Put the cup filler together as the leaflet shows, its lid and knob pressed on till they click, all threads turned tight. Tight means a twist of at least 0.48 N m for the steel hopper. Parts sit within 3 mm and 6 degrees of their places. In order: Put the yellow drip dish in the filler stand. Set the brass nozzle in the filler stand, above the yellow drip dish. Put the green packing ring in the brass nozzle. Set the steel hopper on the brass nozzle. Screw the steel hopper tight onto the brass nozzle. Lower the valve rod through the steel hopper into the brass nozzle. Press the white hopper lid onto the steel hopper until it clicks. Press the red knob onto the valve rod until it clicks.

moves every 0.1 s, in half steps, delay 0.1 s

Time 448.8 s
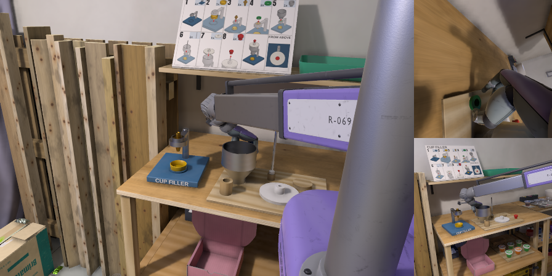C521 R537616495513594468592500538023t515520622i515580623m506536586r492531578l482532570e516561475

R504512493i500498500l500500501
Rt500503500i500499500
R502502499501502498500t500504500
Ri500499500
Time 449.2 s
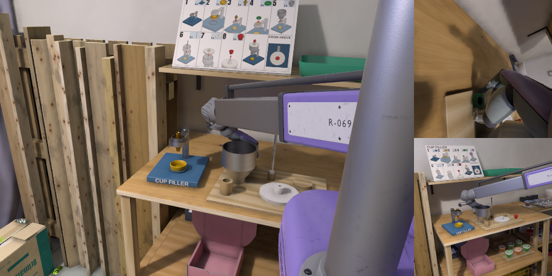C521 R538619495513594468592501538020t514522622i515578623m506536587r492531578l482532570e516564474

Rt501504500
Rt502505500
Rt501505500
Rt501505500
Rt502505500i500504500
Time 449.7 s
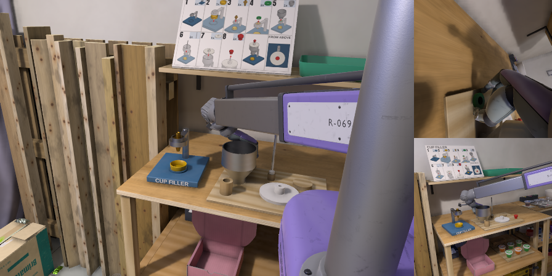C521 R537619495513594468593500537018t513524622i515577623m506536587r492531578l482532570e516564474

Rt502505500
Rt502506500i500504500
Ri500504500
Rt502506500
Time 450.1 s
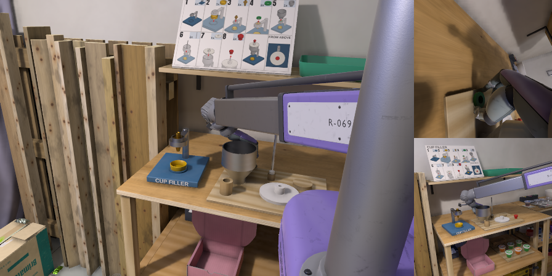C521 R537619495513594468593500537017t513527623i515581623m506536587r492531578l482532570e516564474

Rt502506499
Rt502506499
Rt502506499
hold
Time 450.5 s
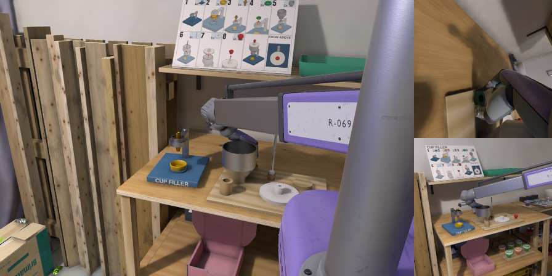C521 R537619495513594468593500537016t513530622i516584623m506536587r492531578l482532570e516564474

hold
Rt502504500
Rt502504500
Rt502504500
Rt502505500
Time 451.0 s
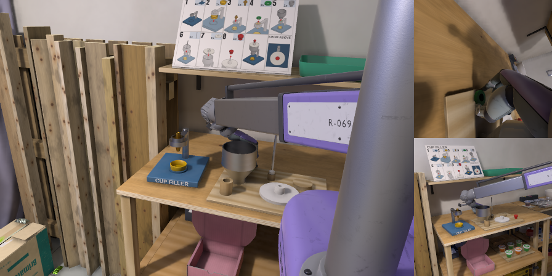C521 R538619495513594468593500537013t513532622i516584623m506536587r492531578l482532570e516564474

hold
hold
Rt502504499
Rt502504499
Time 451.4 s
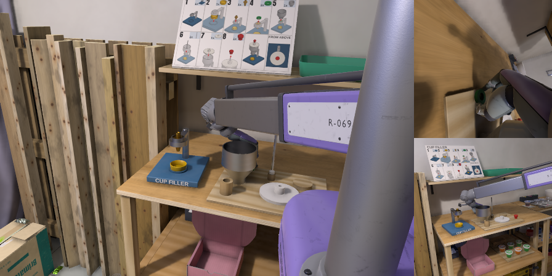C521 R538619495513594468593500537011t513535623i516584623m506536587r492531578l482532570e516564474

Rt502505499
R502500499t502503500
R502492501t503504500
R499480502502498501500
R492464508502494501500t501500499i499499500m500500499
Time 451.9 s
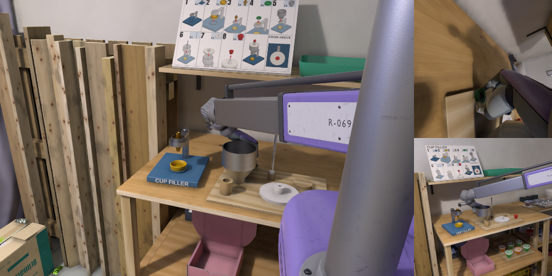C521 R538618495513594468593500538008t514537623i516585623m506536587r492531578l482532570e516564474

R484452512500492500500t500503498i500495500m500499497r500499498l501500498
R484458512500494500500m500498496r500499496l501499497
R488470507500496500500m500498496l502499496
Rt499504499i500496501m500498496r500499496l501499497
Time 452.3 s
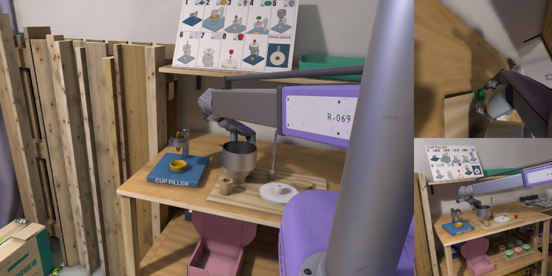C521 R535610497514594469591500541006t515538622i515583623m506535584r492531576l482531568e514557475

R498492499500498500500m500499496r500499496l501500497
hold
R502498499m500500497r500500497
hold
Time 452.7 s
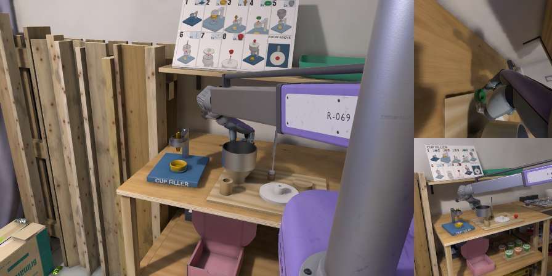C521 R534609498515594469590500543006t513538622i515582623m506534581r492530572l482531564e513555475

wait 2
R498488501500496500500
R493476504500490500500
R482458508500480500500
R469444507500472500500
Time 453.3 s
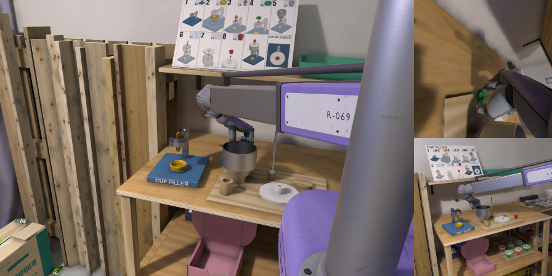C521 R533606499516594470588500547006t513537622i515582623m506534579r492530571l482531564e511552474

R454436503502466501500
R442436493502464501500
R430436484500462500500
R422440474500460500500
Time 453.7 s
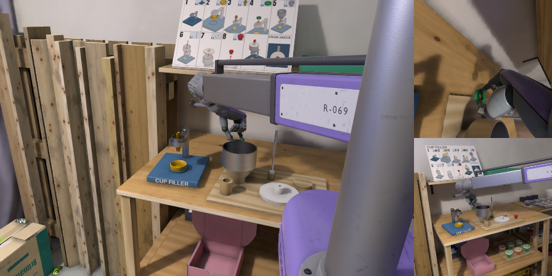C521 R524595499522594474576500564006t513537622i515582623m506534579r492530571l482531564e506543469

R415444468500460500500
R411448462499460502500
R413452461499462502500
R413456459499462502500
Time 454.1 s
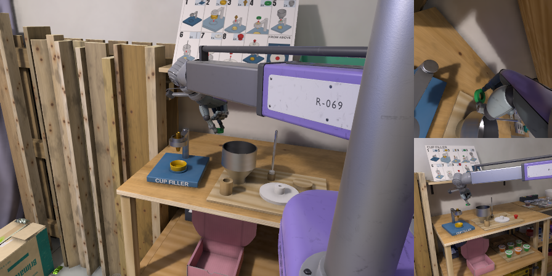C521 R507584494529594481555500583006t513537622i515582623m506534579r492530571l482531564e494533457

R421462463500462500500
R426466466500460500500
R434474468501460502500
R443484471501462502500
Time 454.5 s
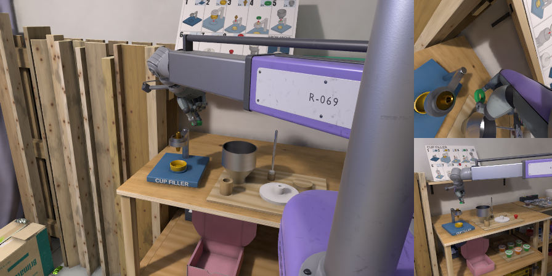C521 R490576487533594490530500595006t513537622i515582623m506534579r492530571l482531564e484527444

R453492475500464500500
R462500480500468500500
R477512486499478502500
R491518494499490502500
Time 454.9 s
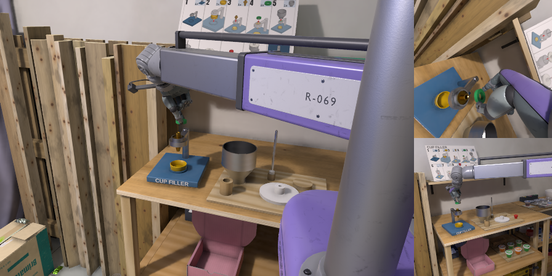C521 R479574482535594499504500600006t513537622i515582623m506534579r492530571l482531564e481525435

R499514498
hold
hold
hold
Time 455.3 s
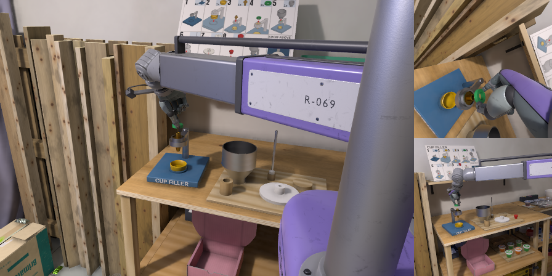C521 R478577481534594500500500600006t513537622i515582623m506534579r492530571l482531564e481528434

hold
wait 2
R504506499502500501500
R504516499504500501500
R504522499504500499500
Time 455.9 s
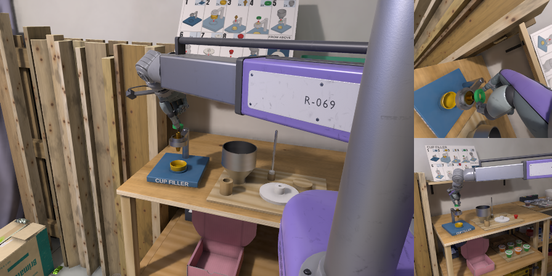C521 R478578481534594501500499600006t513537622i515582623m506534579r492530571l482531564e481528434

R502520499504500499500
R502518499
R502516499
R501516498
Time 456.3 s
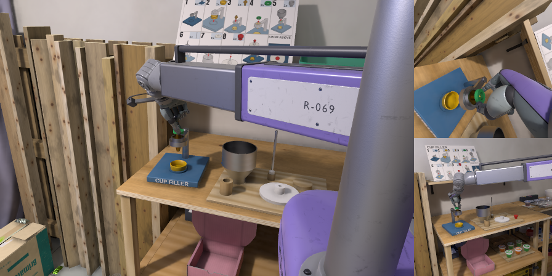C521 R478583482535594503500497600006t513537622i515582623m506534579r492530571l482531564e481533433

R501516498
R502510499
hold
hold
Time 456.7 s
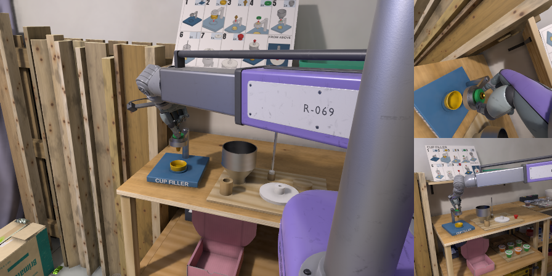C521 R478586482535594503500497600006t513537622i515582623m506534579r492530571l482531564e481536433

hold
Rt500502499i500498500
Rt499500500i501500500r500499500
R501498498500498500500t500499500i500501500r500500501
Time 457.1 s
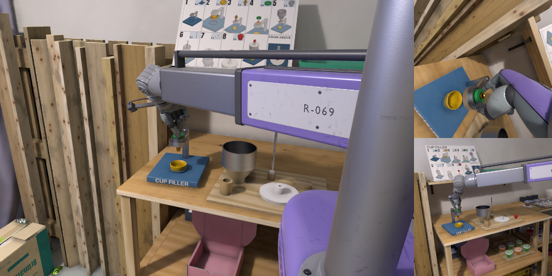C521 R478586481535594503500497600007t513537622i515582623m506534579r492530571l482531564e481536433

Rr500500499
Rt500499500i499501500r500500499
R502498499i500502500r500500499
Rt500495500i500505499
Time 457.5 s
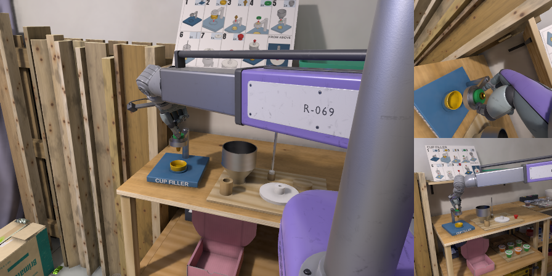C521 R478586481535594503499497600008t513536622i515584623m506534579r492530572l483531564e481536433

R502496499500502500500t501487500i500509499m500501503r500501503l500500502
R502488499t502481500i500512498m500501506r499501503l500500504
R502476499t502478500i500511498m500502506r499501503l500501506
R501460498t501482499m500501505r499501503l500501504
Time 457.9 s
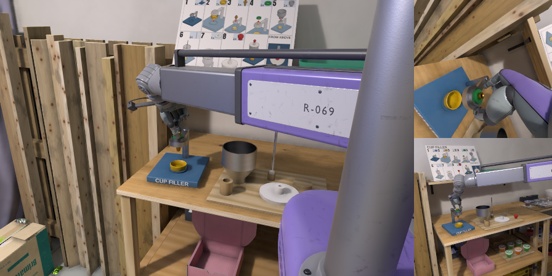C521 R478585481535594503500497600028t514521622i515594621m506535583r492530574l482531566e481535433

R500448500i500502499r500501503
R502454499i500499500l500501502
R502466499m500501501
Ri500498501
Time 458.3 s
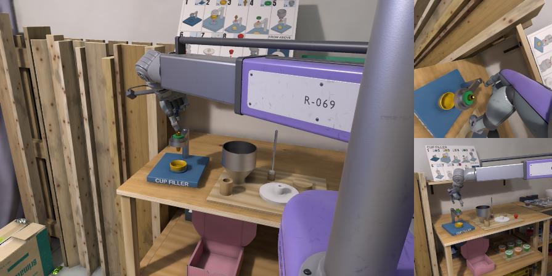C521 R478576481535594503500497600045t515507622i516597620m506536586r491532578l482532570e481528433

Ri500497501
R502498499
Ri500497501
Ri500497501
hold
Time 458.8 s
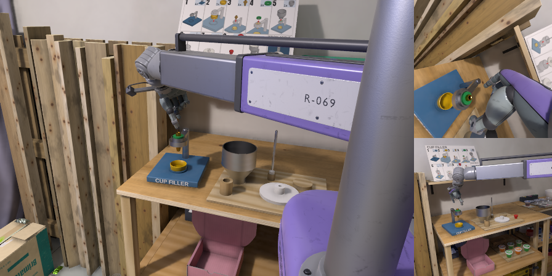C521 R478575481535594503500497600044t515507621i516594621m506537587r492532578l482532570e481526433

Ri499497501
hold
Ri499497501
hold
Rt500500501i500499500
Rt500491502i501510498m499507509r499501503l500500501
Rt500475499i503526490m498529523r498513520l499504511
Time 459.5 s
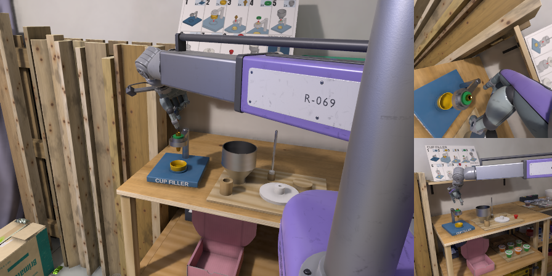C521 R478575481535594503500497600041t515507622i515589622m506537587r492532578l482532570e481526433

Rt498464490i503533484m497568526r493551537l492529530
Rt499467484i504528482m499585508r493584525l487568525
Rt500479484i504517486m500566494r497585502l487583498
Ri503509490m501534488r504550489l493564479
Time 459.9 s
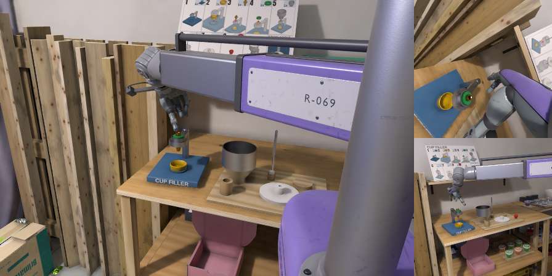C521 R478575481535594503500497600093t514473615i518622609m503597616r482575615l474559600e481526433

Rt501497495m500512493r504523487
Rm500504497r502509493l501509489
R507498498501498502500t500502501i501493505m500497503r501500502l503496504
R519500497501496504500t500506504i500489509m500492507r500493507l502496505
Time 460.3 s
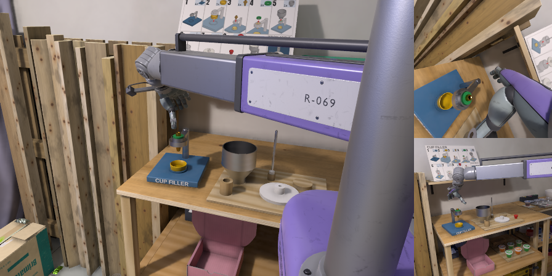C521 R478575481535594503500497600093t515463605i521631599m504632603r487630601l468622579e481526433

R539502492500490508500t500508507i500488510m500489510r500489510l502494507
R569506487496482514500t500508507i500495504m500495504r500495504l501498502
R596508481497476520500t500504504i500496503m500495504r500496503l501498503
R613510480496472522500t500502503m500497502l501498502
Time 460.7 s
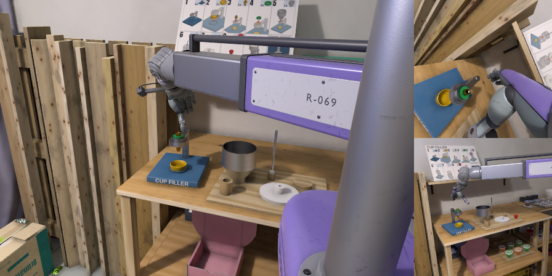C521 R486576480529596505492498600093t515471611i521619609m504622612r487621609l470617586e493526430

R620512477494470523500t501504503i500499500m500499500l501498502
R620514477492470523500t501512506i500495502m500497500
R617514479492472523500t501500500i500500501m500499501
R610514481491474520500t500504502i500500501m500499501
